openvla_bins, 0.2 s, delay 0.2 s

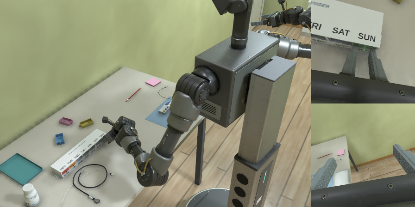R 566 -458 1743, -68 -8 72, 67 -46 58, 110. L -254 183 1644, -54 38 75, 56 -50 66, 22. Base. Camera 1136, -3 -81 -59

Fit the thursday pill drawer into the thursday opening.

128 128 128 128 128 128 255 128 128 128 128 128 128 0 128 128 128
